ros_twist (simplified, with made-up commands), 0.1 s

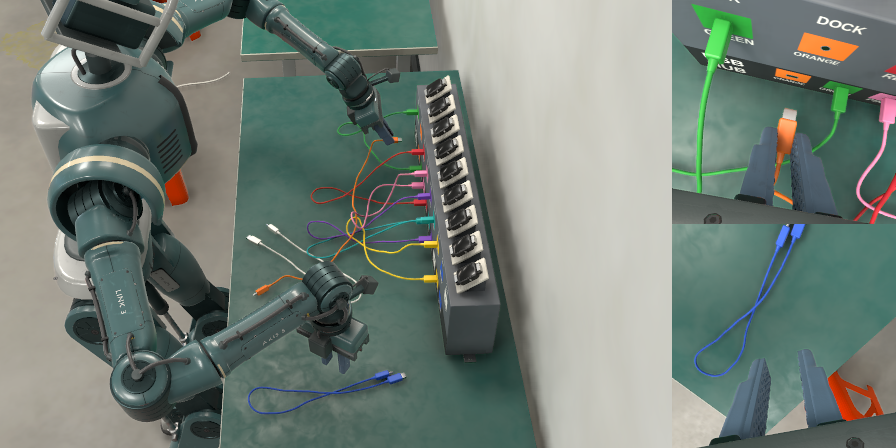R 405 -371 177, 4 6 -100, 83 -56 0, 24. L 542 299 90, 47 0 -88, 0 -100 0, 13. Base. Camera 408 -1256 1427, 0 69 -72, 100 -3 -2

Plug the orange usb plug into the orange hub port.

right_twist: {linear: {x: 0.000, y: 0.000, z: 0.000}, angular: {x: 0.00, y: 0.00, z: 0.00}}
right_gripper: {position: 0.024}
left_twist: {linear: {x: 0.016, y: -0.003, z: -0.105}, angular: {x: 0.00, y: 0.00, z: 0.00}}
left_gripper: {position: 0.000}
cmd_vel: {linear: {x: 0.000, y: 0.000}, angular: {z: 0.00}}
